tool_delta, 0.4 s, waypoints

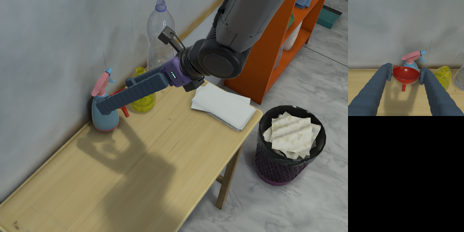R -121 816 655, -56 76 33, 63 13 76, 81. Camera 1028, 2 81 59, 100 -3 0

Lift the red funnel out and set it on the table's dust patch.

R441416599480459520499
